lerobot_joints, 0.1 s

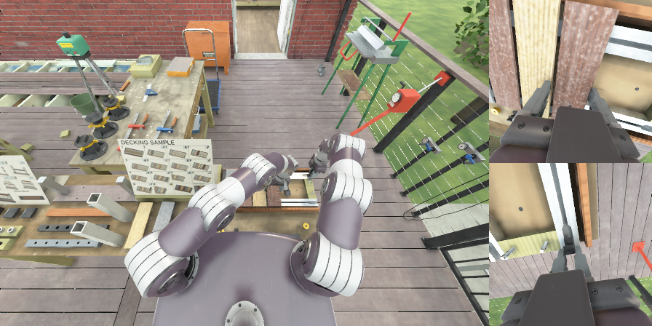R joints 22 74 12 58 0 37 -112, 529 -382 63, 1 0 -100, 100 0 1, 19. L joints -45 81 3 54 -9 50 51, 433 -150 70, 1 16 -99, 0 -99 -16, 75. Torso joints 874. Base. Head 0 55. Camera 12 -3 899, 58 0 -82, 0 -100 0
{"right_j1.pos": 22.2, "right_j2.pos": 73.5, "right_j3.pos": 11.5, "right_j4.pos": 57.7, "right_j5.pos": -0.1, "right_j6.pos": 36.7, "right_j7.pos": -112.1, "right_grip.pos": 20, "left_j1.pos": -45.1, "left_j2.pos": 80.8, "left_j3.pos": 2.9, "left_j4.pos": 53.5, "left_j5.pos": -8.9, "left_j6.pos": 49.6, "left_j7.pos": 51.5, "left_grip.pos": 80, "t1.pos": 873.7, "forward.pos": 0.0, "left.pos": 0.0, "turn_left.pos": 0.0, "pan.pos": 0.0, "tilt.pos": 54.9}

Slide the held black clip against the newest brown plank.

{"right_j1.pos": 21.7, "right_j2.pos": 73.9, "right_j3.pos": 11.7, "right_j4.pos": 57.6, "right_j5.pos": -0.1, "right_j6.pos": 36.2, "right_j7.pos": -111.6, "right_grip.pos": 0, "left_j1.pos": -45.1, "left_j2.pos": 80.9, "left_j3.pos": 2.9, "left_j4.pos": 53.4, "left_j5.pos": -9.0, "left_j6.pos": 49.8, "left_j7.pos": 51.6, "left_grip.pos": 80, "t1.pos": 873.7, "forward.pos": -0.2, "left.pos": 0.1, "turn_left.pos": 0.0, "pan.pos": -0.1, "tilt.pos": 54.9}
